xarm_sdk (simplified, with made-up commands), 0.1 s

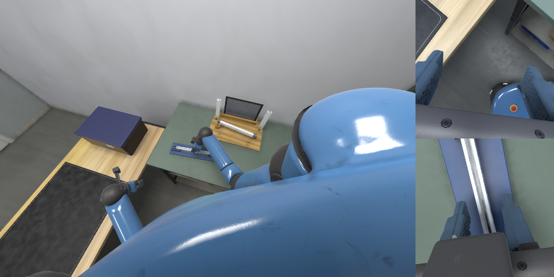R 505 -134 872, 23 28 -93, 77 -64 0, 40. L 409 260 963, 41 6 -91, -21 -96 -16, 94. Base. Head -26 60. Camera 90 -29 1720, 45 -22 -87, -44 -90 0
right.set_servo_cartesian([505.4, -133.7, 871.7, 180.0, -21.4, 50.1])
right.set_gripper_position(366)
left.set_servo_cartesian([409.2, 260.5, 963.0, -170.3, -22.9, -16.2])
left.set_gripper_position(850)
base.move(0.0, 0.0, 0.0)
head.move(-26.2, 60.0)

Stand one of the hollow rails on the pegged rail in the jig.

right.set_servo_cartesian([520.3, -154.2, 913.4, 180.2, -21.9, 42.0])
right.set_gripper_position(474)
left.set_servo_cartesian([408.9, 260.4, 963.1, -170.3, -22.9, -16.2])
base.move(0.0, 0.1, 0.0)
